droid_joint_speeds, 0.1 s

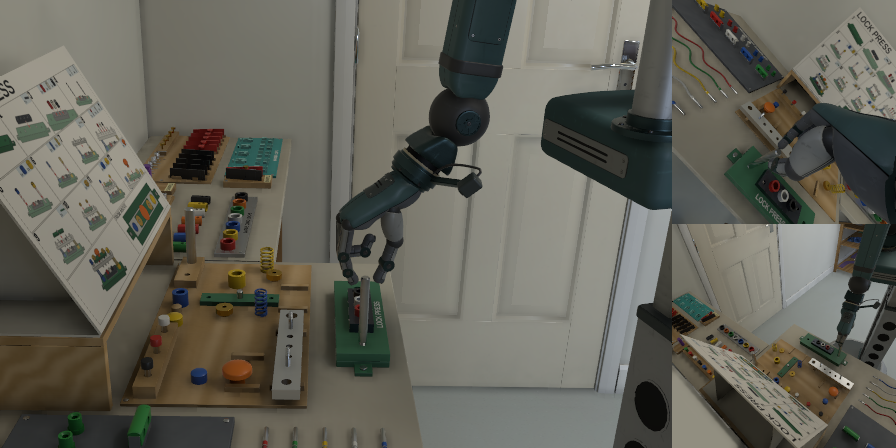R joints -83 42 130 -30 0, 97 452 121, 0 0 -100, 11 99 0, 9, tips 15 30 124, 15 64 125, 6 43 72. Torso joints 770. Base. Camera -768 759 558, 89 -27 -37, -28 -96 3

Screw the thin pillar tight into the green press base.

[0.00, -0.29, 0.09, 0.21, 0.00, 0.91, 0.000, 0.000, 0.000, 0.000, 0.000, 0.000, 0.003, -0.003, 0.012, -0.001, 0.000, 0.000, 0.00]
